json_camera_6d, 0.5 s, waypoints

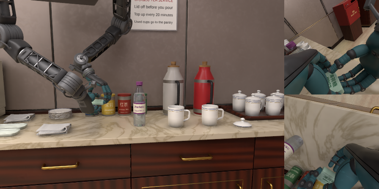R -211 36 1069, 27 -13 95, 0 99 14, 41, tips 15 19 124, 23 76 125, 4 73 126, -13 74 122. L -211 31 1089, 1 100 0, -96 1 28, 55, tips 15 -12 124, 21 -81 126, 4 -81 125, -13 -81 121. Base. Camera 317, 0 -99 -14
{"right": {"position": [-0.211, 0.036, 1.069], "rotation": [0.964, 0.035, -0.265, 0.003, 0.990, 0.139], "gripper": 0.041, "thumb": [0.015, 0.019, 0.124], "index": [0.023, 0.076, 0.125], "middle": [0.004, 0.073, 0.126], "ring": [-0.013, 0.074, 0.122]}, "left": {"position": [-0.211, 0.031, 1.089], "rotation": [-0.275, -0.001, -0.961, -0.961, 0.013, 0.275], "gripper": 0.055, "thumb": [0.015, -0.012, 0.124], "index": [0.021, -0.081, 0.126], "middle": [0.004, -0.081, 0.125], "ring": [-0.013, -0.081, 0.121]}, "base": [0.000, 0.000, 0.000]}

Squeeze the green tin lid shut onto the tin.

{"right": {"position": [-0.236, 0.037, 0.981], "rotation": [0.964, 0.036, -0.264, 0.002, 0.990, 0.141], "gripper": 0.048, "thumb": [0.015, 0.015, 0.125], "index": [0.021, 0.078, 0.125], "middle": [0.004, 0.078, 0.126], "ring": [-0.013, 0.078, 0.122]}, "left": {"position": [-0.211, 0.104, 1.100], "rotation": [-0.275, -0.001, -0.962, -0.961, 0.013, 0.275], "gripper": 0.040, "thumb": [0.016, -0.034, 0.120], "index": [0.020, -0.067, 0.123], "middle": [0.004, -0.074, 0.124], "ring": [-0.013, -0.078, 0.121]}, "base": [0.000, 0.000, 0.000]}
